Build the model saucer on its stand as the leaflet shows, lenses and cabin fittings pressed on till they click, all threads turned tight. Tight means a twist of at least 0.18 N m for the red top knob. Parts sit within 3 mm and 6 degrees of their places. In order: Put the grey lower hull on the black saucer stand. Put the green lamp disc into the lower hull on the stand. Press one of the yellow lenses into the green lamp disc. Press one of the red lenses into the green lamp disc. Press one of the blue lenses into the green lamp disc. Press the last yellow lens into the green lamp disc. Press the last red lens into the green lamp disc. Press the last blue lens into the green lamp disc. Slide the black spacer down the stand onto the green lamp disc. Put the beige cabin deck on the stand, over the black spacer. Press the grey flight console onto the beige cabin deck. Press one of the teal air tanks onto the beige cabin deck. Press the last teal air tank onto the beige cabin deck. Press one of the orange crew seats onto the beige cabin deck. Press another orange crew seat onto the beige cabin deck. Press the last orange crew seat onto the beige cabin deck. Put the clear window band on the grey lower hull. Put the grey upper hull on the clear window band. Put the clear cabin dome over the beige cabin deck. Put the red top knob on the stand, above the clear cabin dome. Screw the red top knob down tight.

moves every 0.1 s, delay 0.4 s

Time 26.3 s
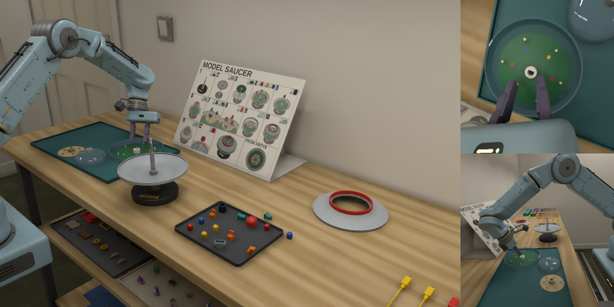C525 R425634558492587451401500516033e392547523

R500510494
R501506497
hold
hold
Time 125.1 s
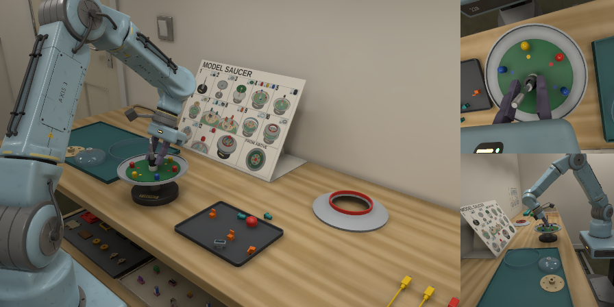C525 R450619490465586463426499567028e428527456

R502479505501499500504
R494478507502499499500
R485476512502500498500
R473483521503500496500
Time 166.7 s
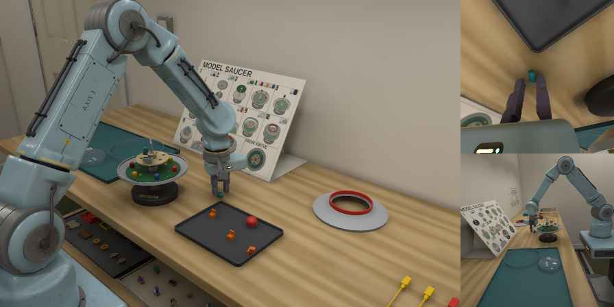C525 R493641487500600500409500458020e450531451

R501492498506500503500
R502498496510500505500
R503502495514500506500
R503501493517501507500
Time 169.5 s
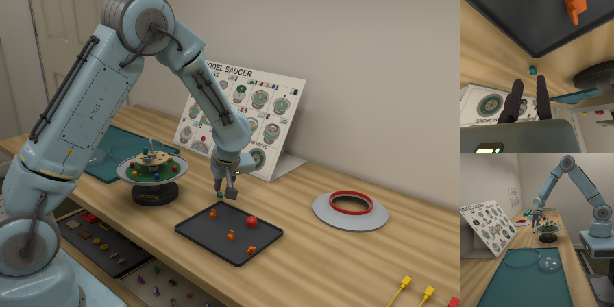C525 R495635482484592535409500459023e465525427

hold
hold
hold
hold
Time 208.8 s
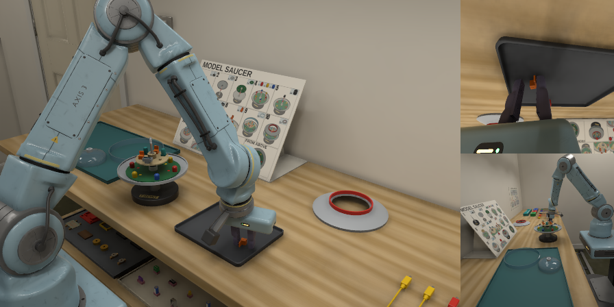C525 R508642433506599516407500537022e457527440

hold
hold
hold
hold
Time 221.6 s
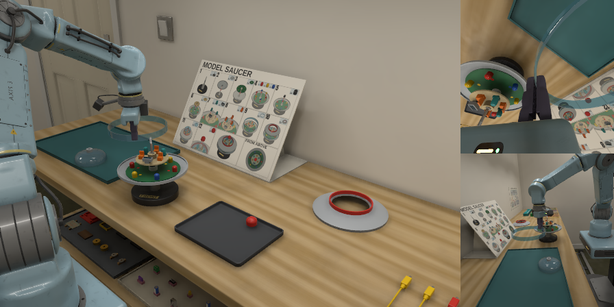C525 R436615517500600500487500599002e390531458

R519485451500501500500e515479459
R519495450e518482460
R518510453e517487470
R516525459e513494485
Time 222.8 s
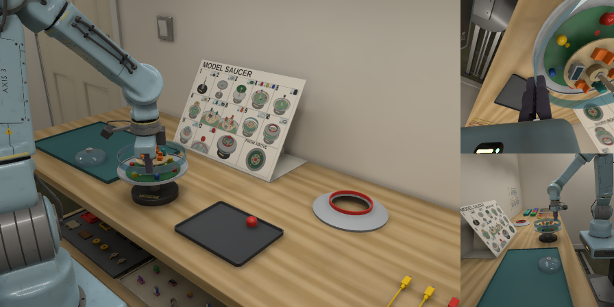C525 R455616468500600500488500599002e404512431

hold
hold
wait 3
R500502501
R500503501
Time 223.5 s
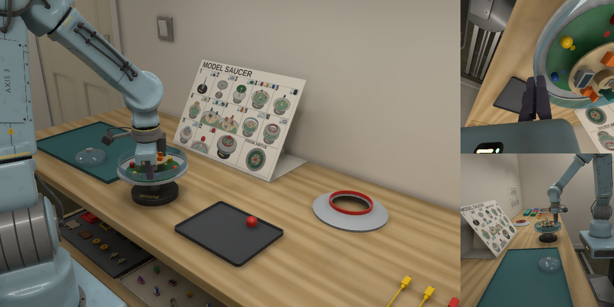C525 R455619468500600500488500599002e405514434

R500504500
R500504500
R500504500
R499503500
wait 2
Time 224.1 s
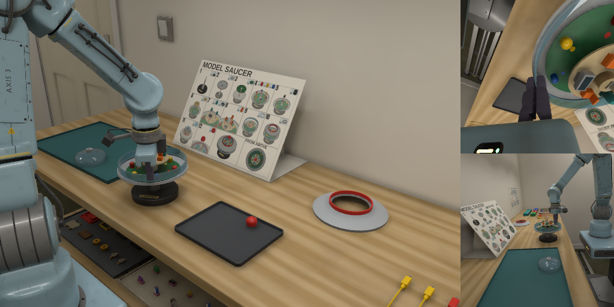C525 R455620468500600500488500599002e405514435

hold
hold
hold
R500501500500499500511
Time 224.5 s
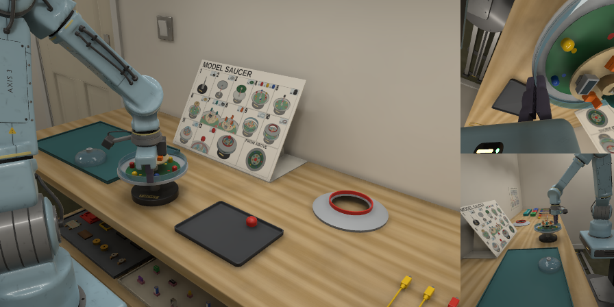C525 R455621468500600500488500599002e405514436

hold
hold
hold
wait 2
R500493501
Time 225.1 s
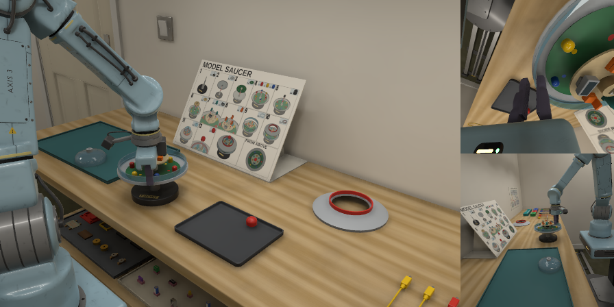C525 R455622468500600500487500599017e405514436

R500487501
R501485500
R503486500
R510490499
R519496498500501500505
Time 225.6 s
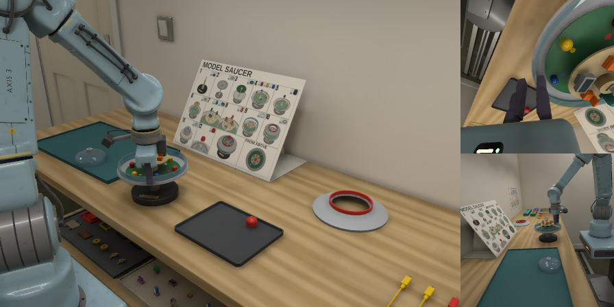C525 R455620469500600500487500599017e405514435

R533499497
R544499496500501500500
R551501495
R552503495500501500500e529514527
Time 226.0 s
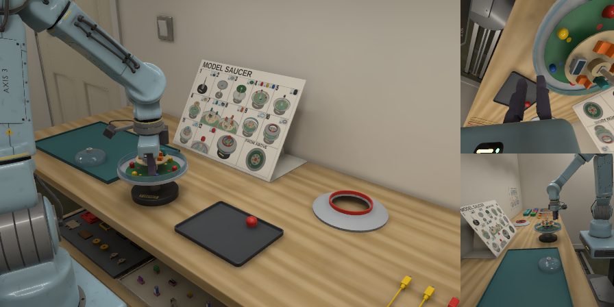C525 R458615468500600500487500599017e405512431

R553504495e532516526
R553504495500501500500e535516523
R553505494e538517519
R553506494501501499500e539518516
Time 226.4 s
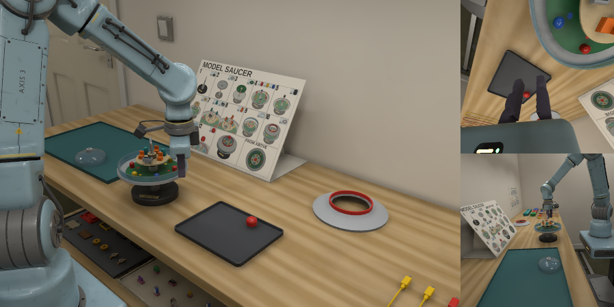C525 R477615466500600500488500599022e414515439

R553505495501502499500
R552505495
R552506495500501500500
R553507495500501500500
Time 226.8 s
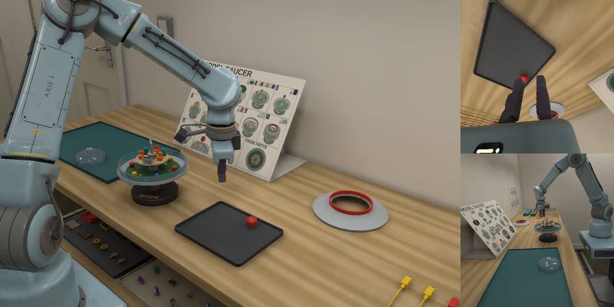C525 R500617464499600500490500599022e430523449

R552507495
R552507494500501499500
R553507494500502499500
R553508495
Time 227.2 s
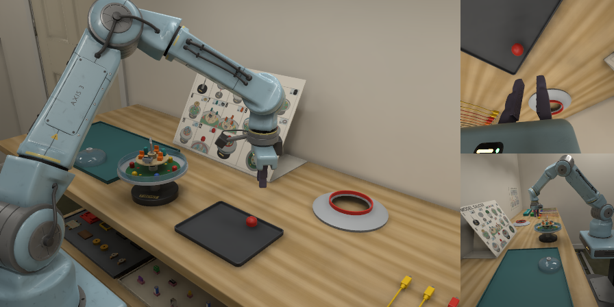C525 R523620462499600500492500600022e448532454

R552508496e543536494
R552509496500501499500
R549510496
R544511495500502500500
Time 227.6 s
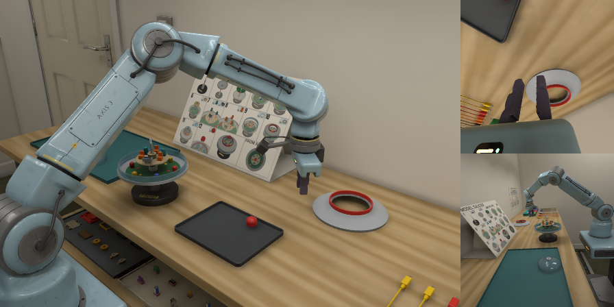C525 R546623460499600500494500600022e467544454

R533509497
R522507499
R512504501
R507503500
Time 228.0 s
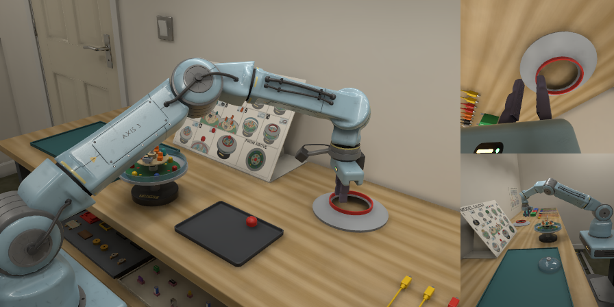C525 R565627458499600500494500600022e486560449

hold
hold
hold
hold
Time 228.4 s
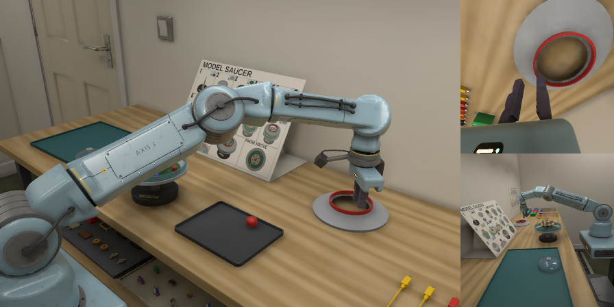C525 R576630457499600500496500600022e496572443

hold
R500506500
R499512499
R499516499
R500516500
R500513499
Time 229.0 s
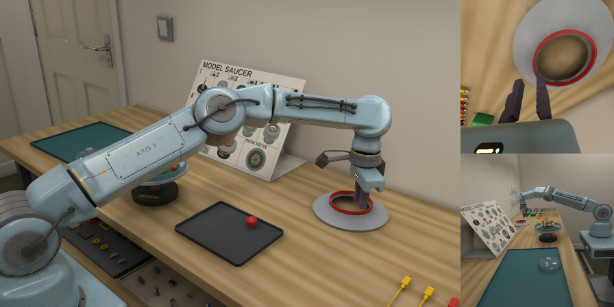C525 R577630457499600500496500600022e497573442

R500507499
R500502499
hold
hold
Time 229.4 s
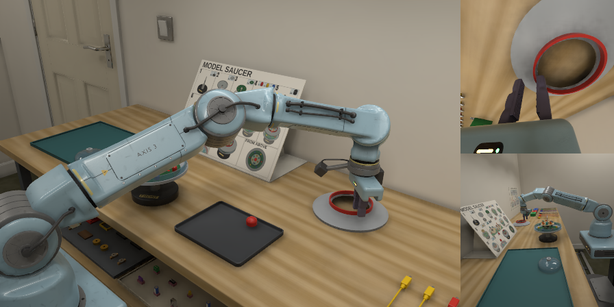C525 R576636456499600500496500600022e497574443

R500500500500500499478
hold
hold
hold
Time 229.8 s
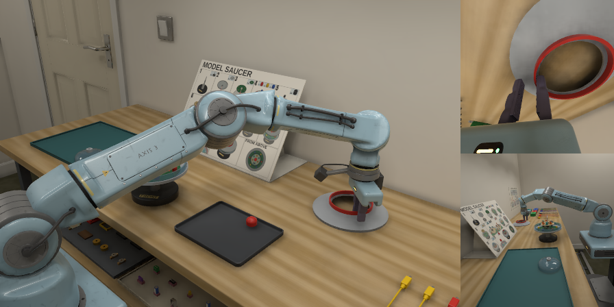C525 R576638456499600500496500600022e497575443

hold
hold
hold
hold
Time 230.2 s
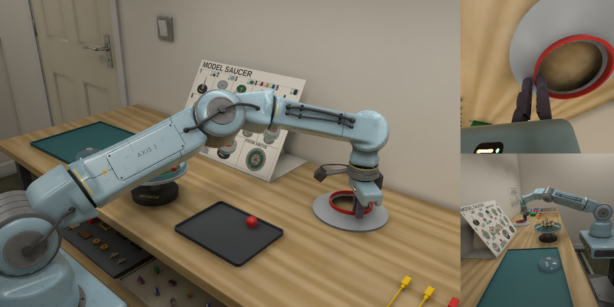C525 R576638456500600500496500600003e497574444

R500493500
R499487500
R498484500
R495485501
R487483503500498500500
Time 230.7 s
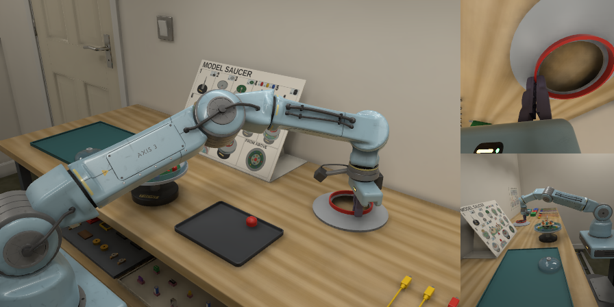C525 R576638456500600500496500600002e497574444

R477481505500496500500
R466476507500495500500e468463516
R458474508500495501500e460459516
R453473509500494501500e457458513
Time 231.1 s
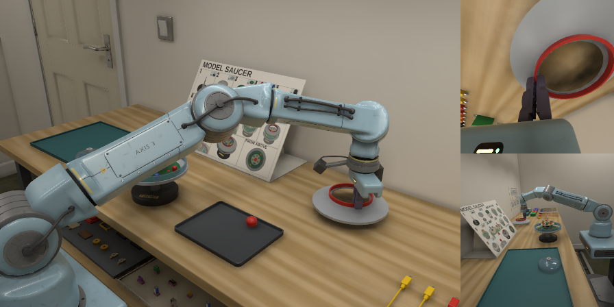C525 R576633456500600500496500600002e495571444

R452475509500494500500
R452476509500494500500
R452476510500494501500
R452477510499494501500
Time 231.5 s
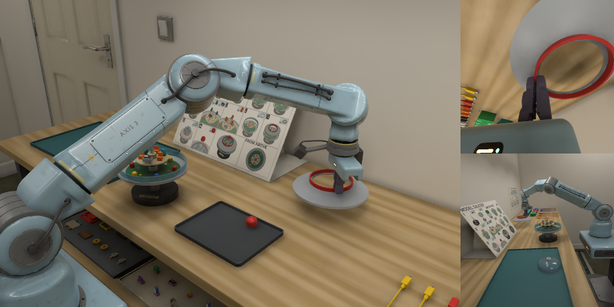C525 R564624458500600501490499600002e482556450

R451478510499494500500
R451479509500494500500
R451480509500494501500
R450481510500494501500e459477487
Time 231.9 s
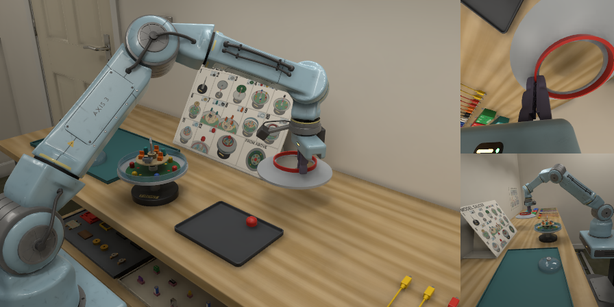C525 R541612463500600501480499598002e463539452

R450482510500494500500
R449483510500494500500
R449485510500494501500
R449487511499494501500
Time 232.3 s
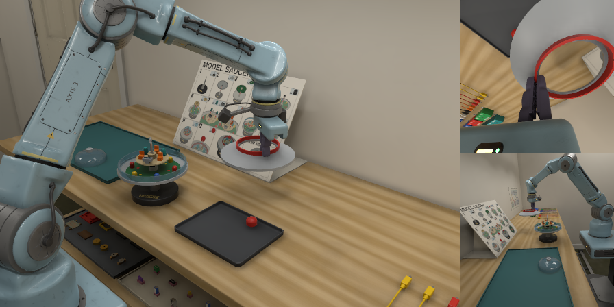C525 R522604466500600501472499596002e445526448

R448489511499494500500
R448493510500494500500
R448499510500494501500
R450509510500494501500e483494482
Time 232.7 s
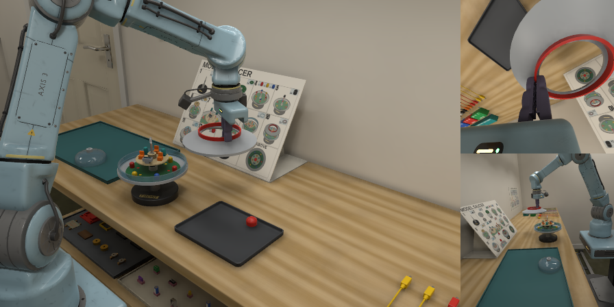C525 R498596471500600501463499593002e428516439

R455518510500494500500
R467529508500494500500
R479536504500496500500
R490533502500497500500
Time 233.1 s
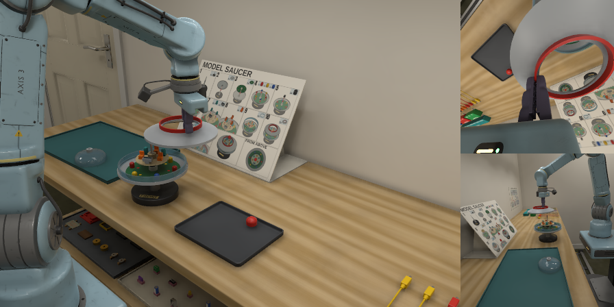C525 R475593475500600500454500589002e418510426

R496523501
R500513500
R500507500
hold
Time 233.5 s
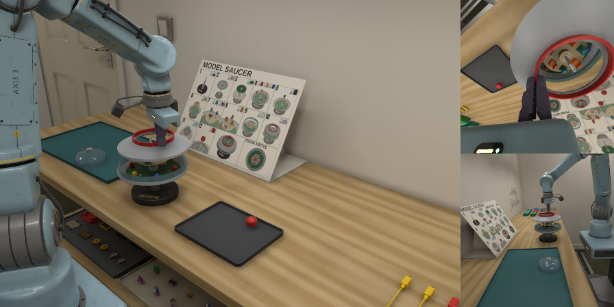C525 R460605479500600500447500585002e413511427

hold
hold
hold
hold
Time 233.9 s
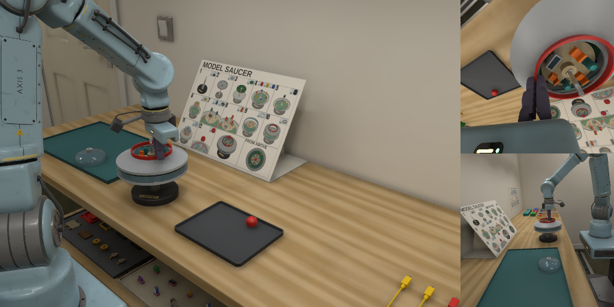C525 R459612479500600500446500584002e413512432

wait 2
R500501501
R500503501
R501504501
R501504500
R500503500
R500503500
R500503500
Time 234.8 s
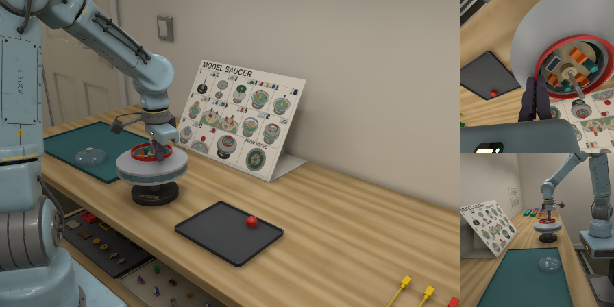C525 R459613479500600500446500584002e413513432

hold
hold
hold
hold
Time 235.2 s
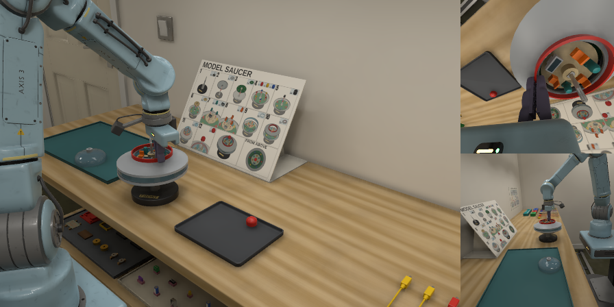C525 R459613479500600500446500584002e413513433

R499500500
R499498500
R500497500
R501496501
hold
R500499500
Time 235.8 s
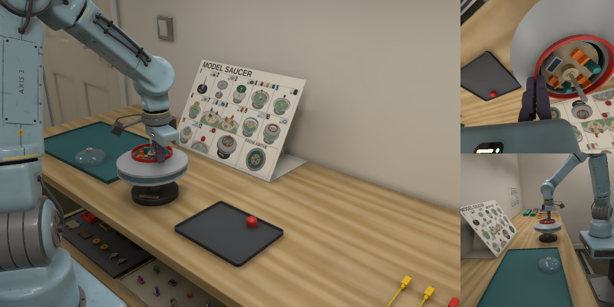C525 R459613479500600500446500584002e413513433

hold
hold
hold
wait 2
R500501499
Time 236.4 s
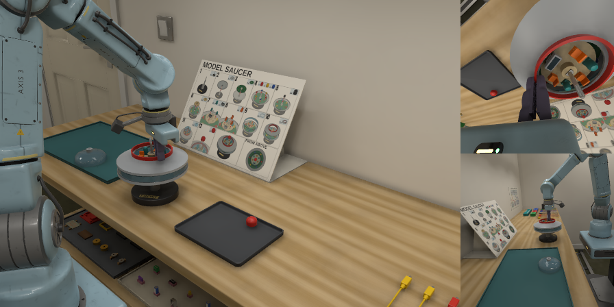C525 R459612479500600500446500584002e413513432

R500501498500500499500
R500502499
R500503500
R500504500
R500504500
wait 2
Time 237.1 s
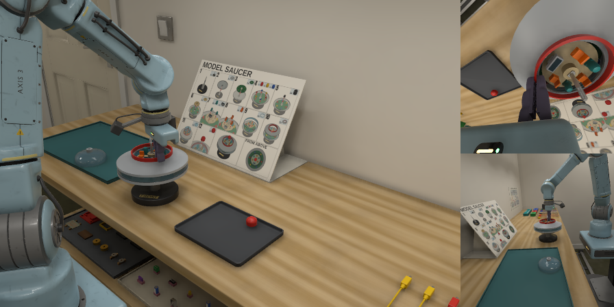C525 R459613479501600500446501584002e413513432

hold
hold
hold
R499499500
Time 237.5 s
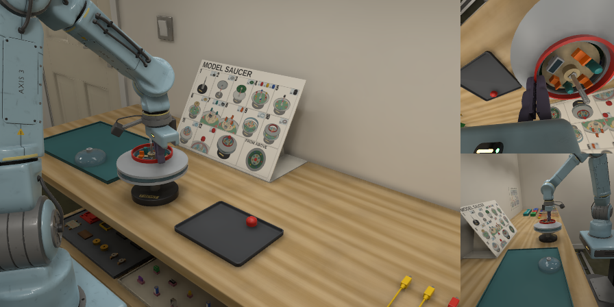C525 R460614479501600500446500584002e413513433

R499497501500500500500
R500496500
R501496500
hold
R500499501
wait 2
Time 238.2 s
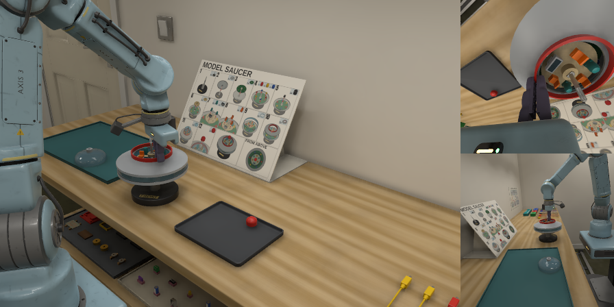C525 R459613479501600500446500584002e413513432

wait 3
R500501499
R500502498
R500502498500500499500
R500503499
R499504500
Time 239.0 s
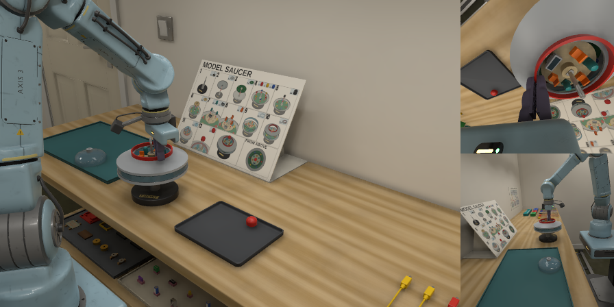C525 R459612479501600500446500584002e413513432

R500504500
hold
R500502500
hold
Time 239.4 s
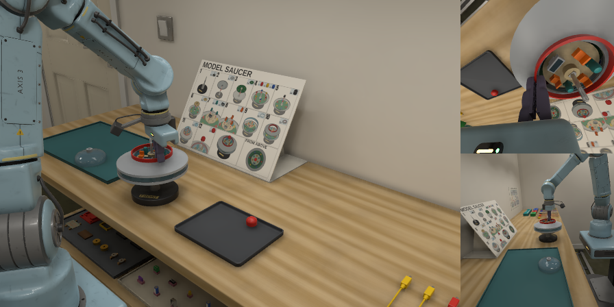C525 R459613478502600500446501584002e413512432

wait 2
R500499501
R500496501500500500500
R500495500
R500496500
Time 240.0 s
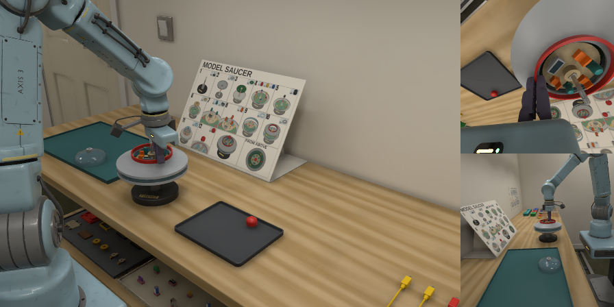C525 R459614478502600501446500584002e413513432

hold
hold
hold
hold
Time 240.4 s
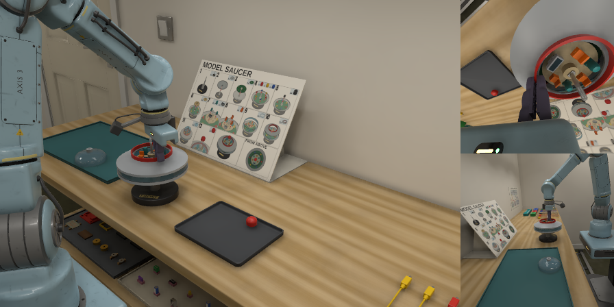C525 R459612478502600501446500584002e413512431

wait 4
R501501499499500501500
R501503499
R500504500
R500504500
R500504500
hold
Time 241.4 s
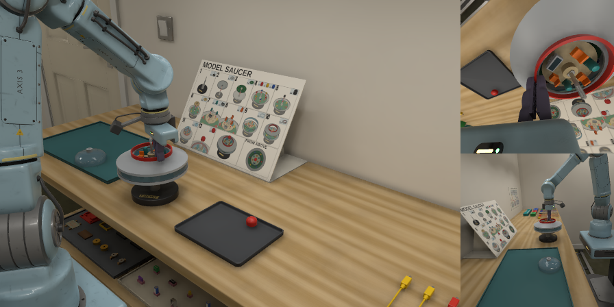C525 R459612478501600500446501584002e413512432

hold
hold
hold
hold
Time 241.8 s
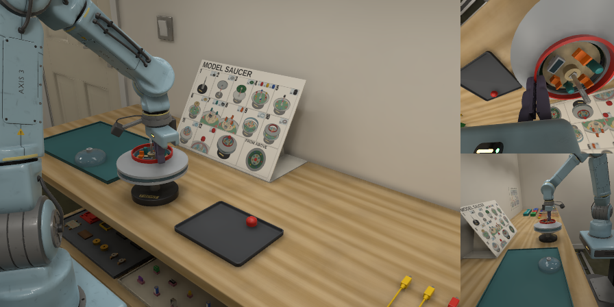C525 R460614478501600500446500584002e413513433

R500499501
R500496501e496500500
R500495500
R500496500
R500498500501500500500
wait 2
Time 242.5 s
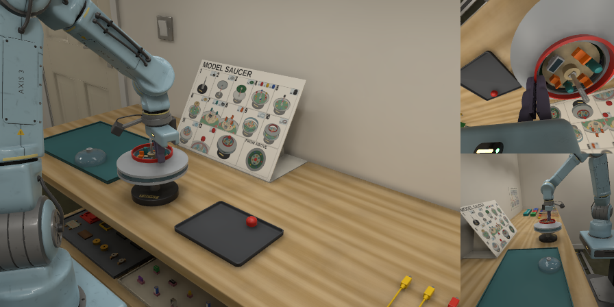C525 R460613479501600500446500584002e413513433

hold
hold
hold
hold
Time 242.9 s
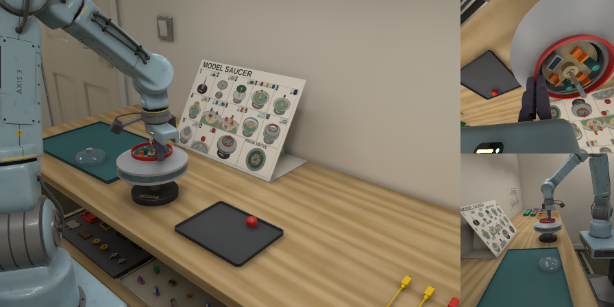C525 R459612479501600500446500584002e412512432

R501501500
R501502500499500500500
R500503500
R500503500
R500503500
R500504500
hold
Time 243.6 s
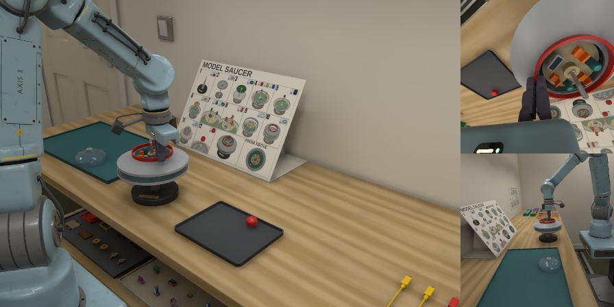C525 R460613479501600500446501584002e412513433

hold
hold
hold
hold
